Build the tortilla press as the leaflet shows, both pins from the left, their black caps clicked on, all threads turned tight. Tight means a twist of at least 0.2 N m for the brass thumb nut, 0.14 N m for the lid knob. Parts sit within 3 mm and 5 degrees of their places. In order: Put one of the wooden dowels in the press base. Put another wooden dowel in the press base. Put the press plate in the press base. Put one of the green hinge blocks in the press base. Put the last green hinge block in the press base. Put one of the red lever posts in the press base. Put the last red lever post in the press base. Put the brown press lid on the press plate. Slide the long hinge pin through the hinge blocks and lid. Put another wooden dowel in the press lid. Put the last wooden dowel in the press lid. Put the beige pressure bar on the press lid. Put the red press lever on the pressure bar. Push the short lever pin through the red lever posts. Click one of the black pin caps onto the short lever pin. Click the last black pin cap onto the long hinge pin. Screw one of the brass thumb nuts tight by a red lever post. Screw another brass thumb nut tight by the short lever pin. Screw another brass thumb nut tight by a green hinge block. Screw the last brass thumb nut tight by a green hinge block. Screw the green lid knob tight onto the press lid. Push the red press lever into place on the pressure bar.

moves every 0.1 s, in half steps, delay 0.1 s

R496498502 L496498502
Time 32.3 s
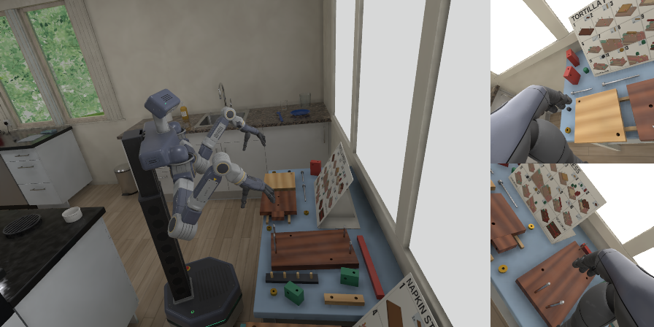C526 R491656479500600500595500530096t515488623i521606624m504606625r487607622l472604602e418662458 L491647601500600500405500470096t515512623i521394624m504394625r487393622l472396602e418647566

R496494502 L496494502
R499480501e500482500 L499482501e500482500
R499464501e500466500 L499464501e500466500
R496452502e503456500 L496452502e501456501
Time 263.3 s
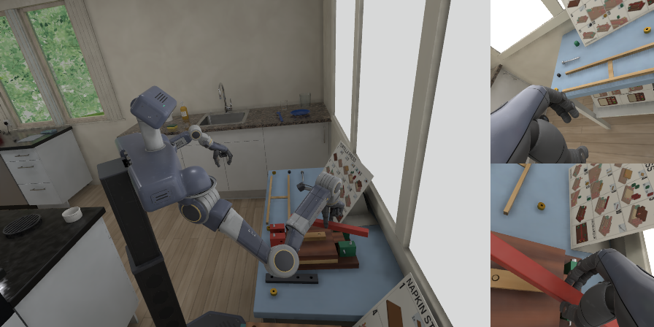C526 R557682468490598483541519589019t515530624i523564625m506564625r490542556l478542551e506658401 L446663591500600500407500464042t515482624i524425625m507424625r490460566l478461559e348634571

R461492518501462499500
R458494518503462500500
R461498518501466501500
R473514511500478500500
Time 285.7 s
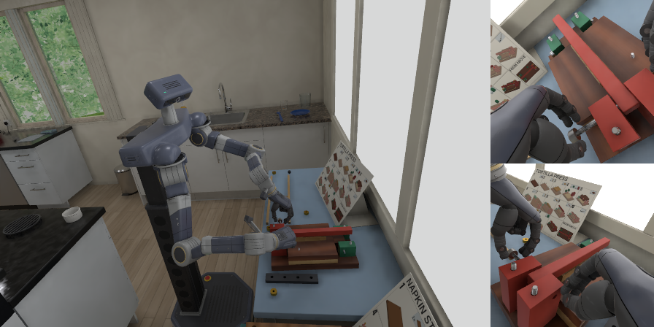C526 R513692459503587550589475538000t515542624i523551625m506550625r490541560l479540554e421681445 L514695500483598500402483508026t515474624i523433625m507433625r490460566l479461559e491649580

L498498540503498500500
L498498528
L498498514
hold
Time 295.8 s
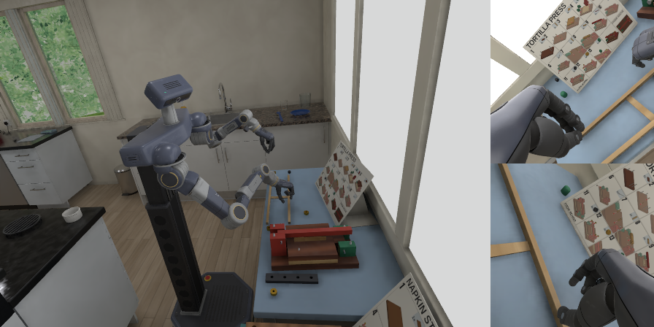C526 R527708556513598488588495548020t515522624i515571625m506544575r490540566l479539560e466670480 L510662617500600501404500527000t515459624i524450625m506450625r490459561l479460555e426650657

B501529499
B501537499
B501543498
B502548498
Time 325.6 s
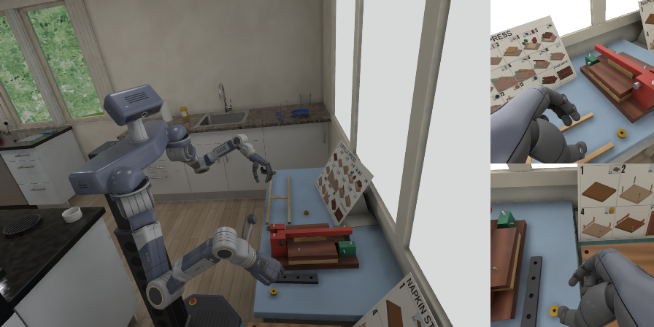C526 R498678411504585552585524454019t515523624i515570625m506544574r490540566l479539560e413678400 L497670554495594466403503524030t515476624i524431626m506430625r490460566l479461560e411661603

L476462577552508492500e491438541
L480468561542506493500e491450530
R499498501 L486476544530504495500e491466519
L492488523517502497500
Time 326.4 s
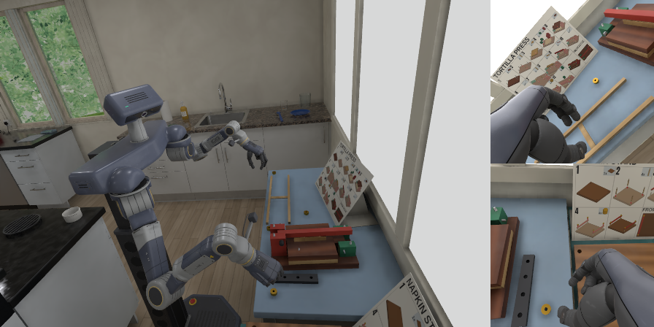C526 R498678410503586551585525453019t515523624i515570625m506544574r490540566l479539560e414677400 L493663570500600500404500529030t515476624i524431626m506430625r490460566l479461560e409649610

hold
B501502501
B504506505
B508512510
B513519516
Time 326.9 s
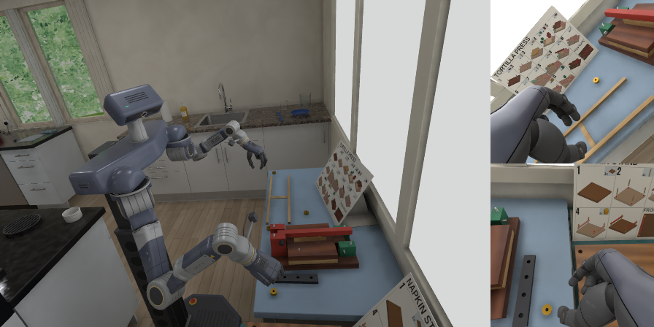C526 R499678412503586551585525453019t515523624i515570625m506544574r490540566l479539560e415677401 L493662571500600500404500529030t515476624i524431626m506430625r490460566l479461560e409649612

B517526521
B520532526
R500498506499500499500 B524538531
B527543535
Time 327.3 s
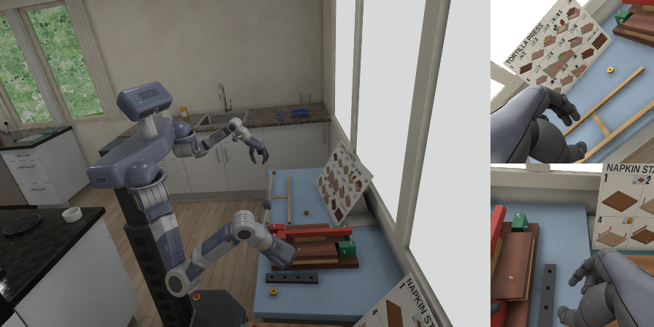C526 R512678429500586551588525459019t515523624i515570625m506544574r490540566l479539560e429677413 L497663587500600500403500523030t515476624i524431626m506430625r490460566l479461560e410649623

B529547538
B531551542
B533554545
B535557547
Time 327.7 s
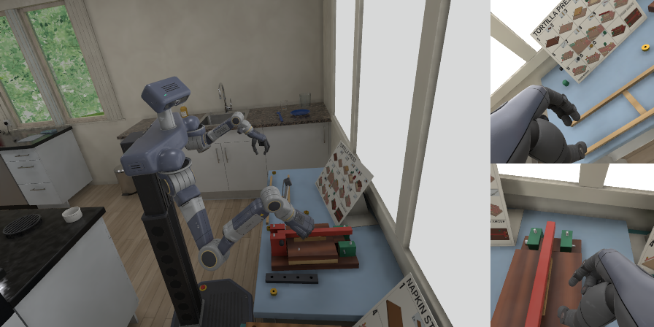C526 R534678463494586551592524469019t515523624i515570625m506544574r490540566l479539560e452677438 L500663619500600500401500511030t515476624i524431626m506430625r490460566l479461560e409649644

B536559548
R496498502 B537560549
B537561549
B537561549
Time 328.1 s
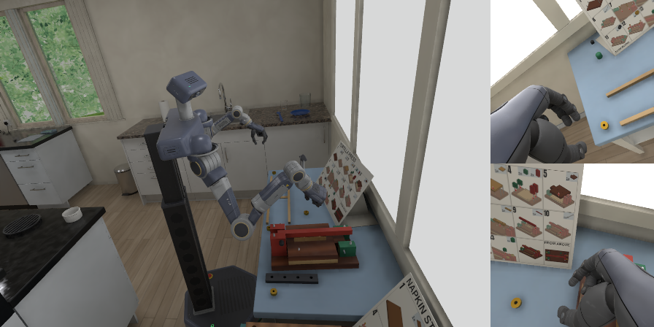C526 R554678511487586549595524483019t515523624i515570625m506544574r490540566l479539560e477677473 L498663660500600500400500497030t515476624i524431626m506430625r490460566l479461560e405649671

B536559548
B535557546
B533554544
B531551542
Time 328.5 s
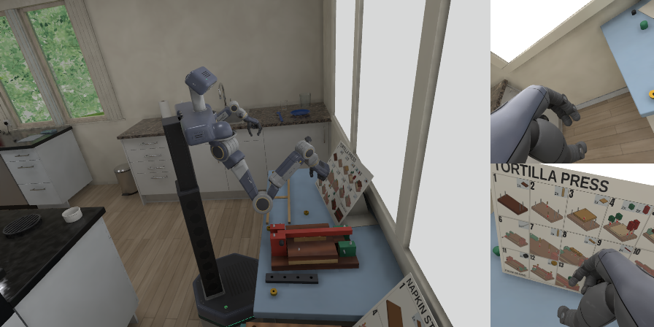C526 R569678567479586546597524499019t515523624i515570625m506544574r490540566l479539560e501677521 L489663705500600500402500481030t515476624i524431626m506430625r490460566l479461560e394649703

B529547539
B527542535
B524537530
B520531526
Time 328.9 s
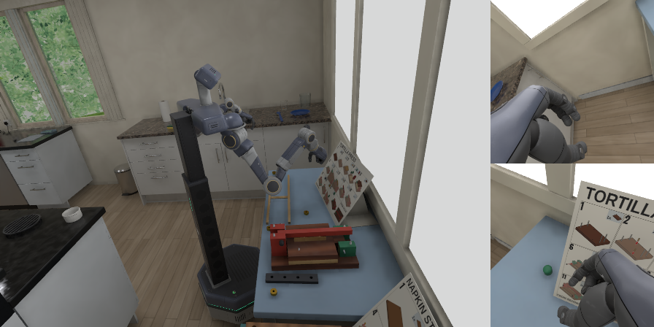C526 R574678606474586543597524510019t515523624i515570625m506544574r490540566l479539560e511677552 L479663734500600500405500469030t515476624i524431626m506430625r490460566l479461560e385649721

B516525521
L498496493 B512519516
B508513510
B504506505
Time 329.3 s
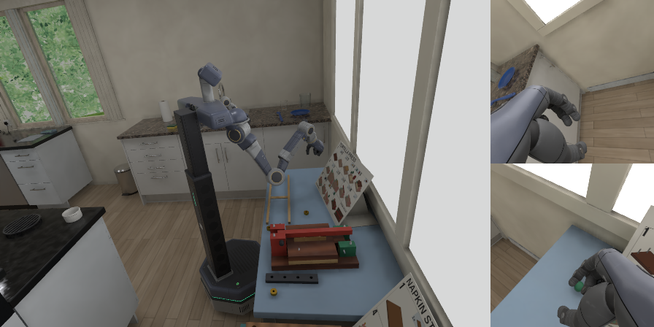C526 R575678627472586542596524515019t515523624i515570625m506544574r490540566l479539560e515677567 L472663749500600500407500464030t515476624i524431626m506430625r490460566l479461560e380649729

hold
hold
hold
hold
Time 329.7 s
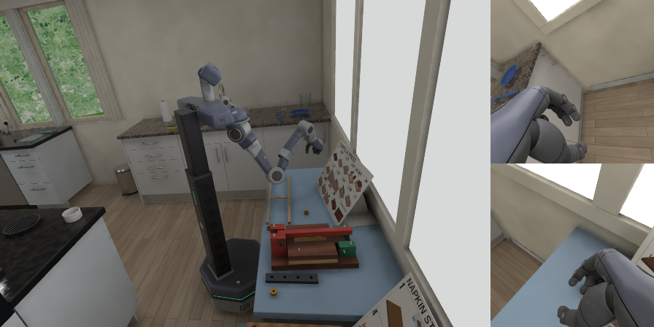C526 R575678628471586542596524516019t515523624i515570625m506544574r490540566l479539560e515677567 L472663749500600500407500464030t515476624i524431626m506430625r490460566l479461560e380649729

hold
R518486498494500497500
R541470492490502496500
R563458489486502495500
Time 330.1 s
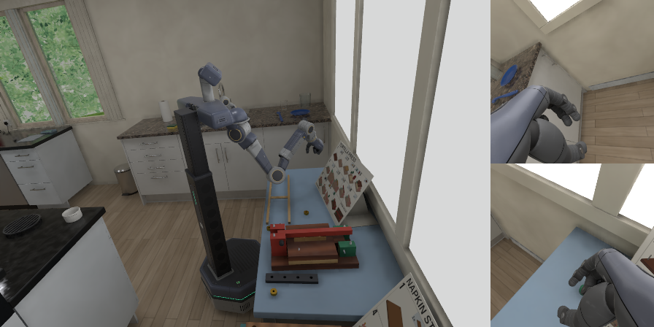C526 R576677628472587541596524515019t515523624i515570625m506544574r490540566l479539560e517676567 L472663750500600500407500463030t515476624i524431626m506430625r490460566l479461560e380649729

R579450487480502492500
R586442485479504491500
R586440488480504489500
R586442488480504489500
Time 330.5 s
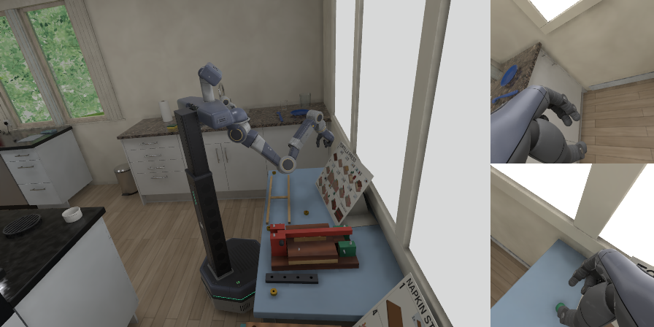C526 R593666625477593529597521510019t515523624i515570625m506544574r490540566l479539560e532662568 L472663750500600500407500463030t515476624i524431626m506430625r490460566l479461560e380649729

R586444488477504489500
R585444487477504489500
R576448487477504489500e537414525
R558460489471504487500
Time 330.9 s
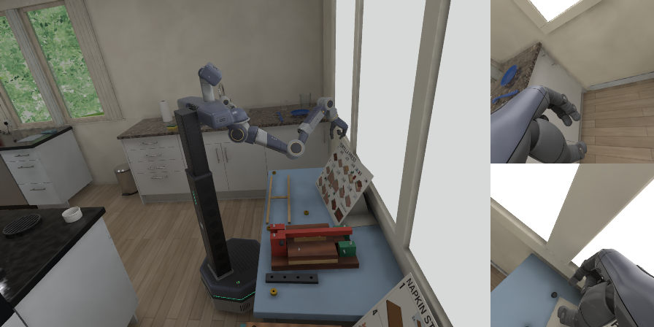C526 R615653622485598511599515504019t515523624i515570625m506544574r490540566l479539560e545639574 L472663750500600500407500463030t515476624i524431626m506430625r490460566l479461560e380649729

R538472492467504485500
R515484495467504485500
R503496497467506485500
R496510496466506484500
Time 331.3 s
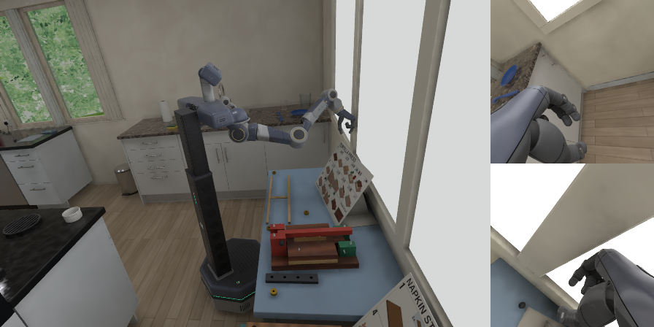C526 R622648619493599491600507500019t515523624i515570625m506544574r490540566l479539560e548632578 L472663750500600500407500463030t515476624i524431626m506430625r490460566l479461560e380649729

R494524497467504485500
R494552497476502491500
R496578499484502493500
R497596497e484548493
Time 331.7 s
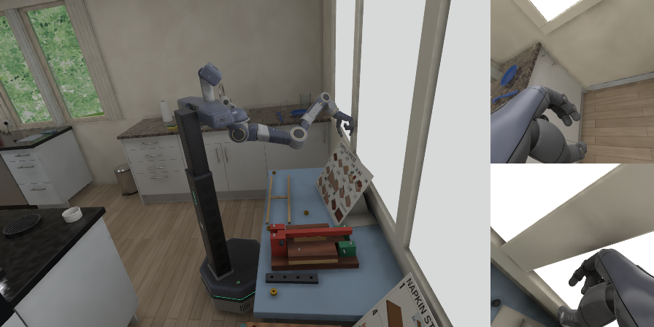C526 R622656618502594467600496496019t515523624i515570625m506544574r490540566l479539560e546638580 L472663750500600500407500463030t515476624i524431626m506430625r490460566l479461560e380649729

R497604497e483548492
R498606496e481548493
R497606497
R499606499
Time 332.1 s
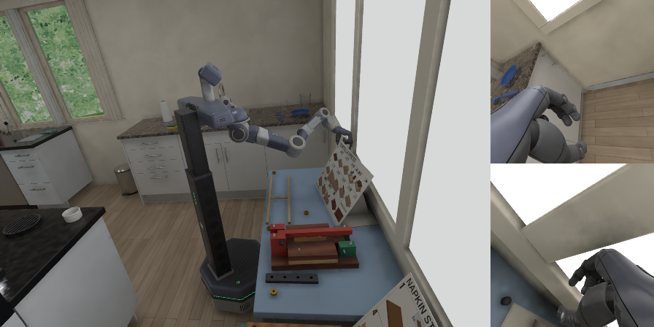C526 R622679618503594465600495495019t515523624i515570625m506544574r490540566l479539560e542648578 L472663750500600500407500463030t515476624i524431626m506430625r490460566l479461560e380649729

R499606499
R499602499
R499596499
R497576497e490516510
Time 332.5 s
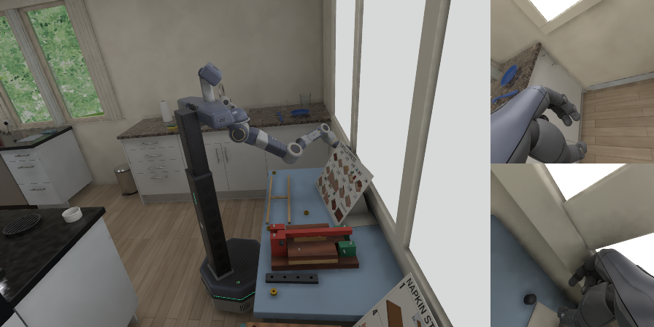C526 R622699618503594465600496495019t515523624i515570625m506544574r490540566l479539560e539655580 L472663750500600500407500463030t515476624i524431626m506430625r490460566l479461560e380649729

R497552497
R499526499
hold
R499498499
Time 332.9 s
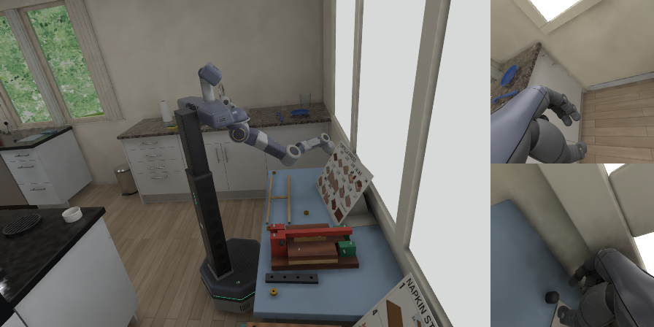C526 R622712618503594465600495495019t515523624i515570625m506544574r490540566l479539560e537658581 L472663750500600500407500463030t515476624i524431626m506430625r490460566l479461560e380649729

hold
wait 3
R498498496
hold
hold
